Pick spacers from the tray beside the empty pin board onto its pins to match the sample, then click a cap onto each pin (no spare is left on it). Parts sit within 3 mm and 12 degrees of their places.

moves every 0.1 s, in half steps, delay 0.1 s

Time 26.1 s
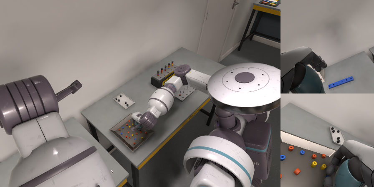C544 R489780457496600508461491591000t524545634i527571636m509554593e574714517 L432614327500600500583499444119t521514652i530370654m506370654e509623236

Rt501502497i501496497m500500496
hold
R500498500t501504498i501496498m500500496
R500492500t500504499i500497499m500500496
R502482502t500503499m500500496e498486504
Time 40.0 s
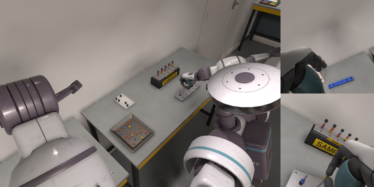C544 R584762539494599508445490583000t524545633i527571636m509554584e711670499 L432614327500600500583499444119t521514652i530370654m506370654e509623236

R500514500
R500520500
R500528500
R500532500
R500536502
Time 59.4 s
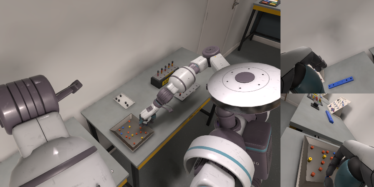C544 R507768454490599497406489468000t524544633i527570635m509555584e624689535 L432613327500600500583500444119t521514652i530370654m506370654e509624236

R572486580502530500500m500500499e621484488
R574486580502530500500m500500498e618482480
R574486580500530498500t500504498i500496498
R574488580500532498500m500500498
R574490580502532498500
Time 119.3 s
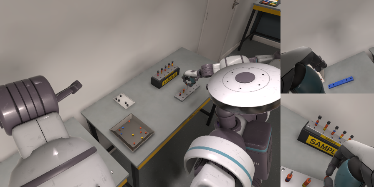C544 R591761547494600507444490582000t524545633i527570636m509555581e716672494 L432614327500600500583500444119t521514652i530370654m506370654e509623236

R502502502t500503499i500497499m500500501
R500500500502502500500m500500502
Rm500500503
R500500498500500500500m500500503
hold
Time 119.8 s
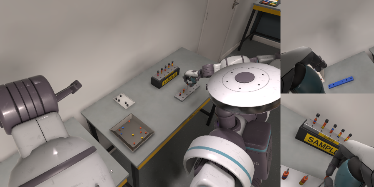C544 R592762548494599508445490583000t524545633i527570636m509555582e717672493 L431614327500600500583499444119t521514652i530370654m506370654e509623236

hold
R500504500
R502510500
R502512500
R500512500
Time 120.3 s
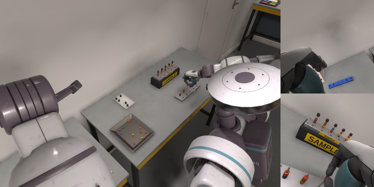C544 R593763547494600508445490583000t524545633i527570636m509555584e716672493 L431614327500600500583499444119t521514652i530370654m506370654e509623236

R498520500
R500528500
R500534500
R500534500
R500534500
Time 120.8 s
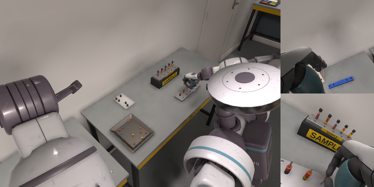C544 R593769547494600508445490583000t524545633i527570636m509555584e715672495 L432614327500600500583499444119t521514652i530370654m506370654e509623236

R500528500
R500516500
R500506500
hold
hold
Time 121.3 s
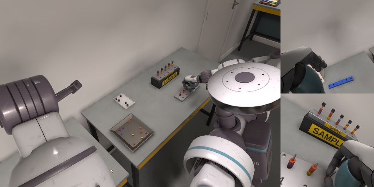C544 R593775547494600508445490583000t524545633i527570636m509555584e713673497 L432614327500600500583499444119t521514652i530370654m506370654e509623236

Rt500502499i500498499m500500501
Rt500501500i500499500
Rt500499500i500501500m500500499
Rm500500499
Rt500498500i500502500
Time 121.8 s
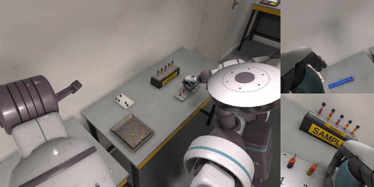C544 R593775547494600508445490583000t524545634i527570636m509555585e713673497 L432614327500600500583499444119t521514652i530370654m506370654e509623236

Rt500496500i499505500m500500503
Rt500497500m500499506
Rm500500507
hold
Ri500500499m499500503
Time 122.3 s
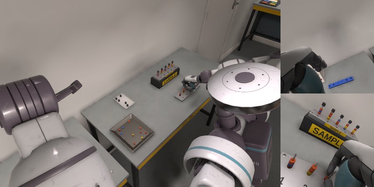C544 R593775547494600508445490583004t524541634i526576636m509554590e713673497 L432614327500600500583499444119t521514652i530370654m506370654e509623236

hold
hold
R500496500m500500501
R500482500e509502491
R500466500e513498486
R500454500e514492484
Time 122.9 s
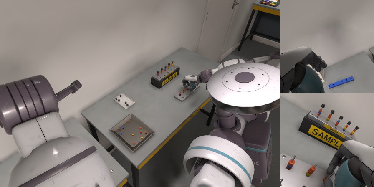C544 R593773548494600508445490583004t524541634i526575635m508554593e713673497 L431614327500600500583499444119t521514652i530370654m506370654e509623236

R498450496e514494484
R482456486500498500500
R461466474500496500500
R437482457500490498500
R419490443500482500500
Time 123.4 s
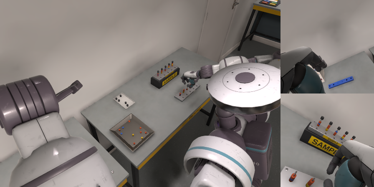C544 R587761543494599508443490581004t524541634i526576635m508554593e715672495 L432613327500600500583500444119t521514652i530370654m506370654e509623236

R410496436500478500500
R410498436500476500500
R410500436498476500500
R410502436498476500500
R410504436500476500500
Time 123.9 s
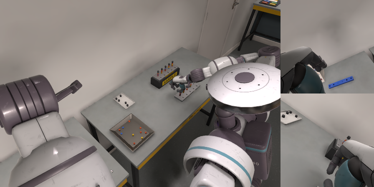C544 R563760526493600506427490568004t524541634i526576635m508554593e700675509 L432614327500600499583499444119t521514652i530370654m506370654e509623236

R410506436500476500500
R410506434500478502500
R410508434500478502500
R410508436498476500500e403516546
R410508436498476500500e398510542
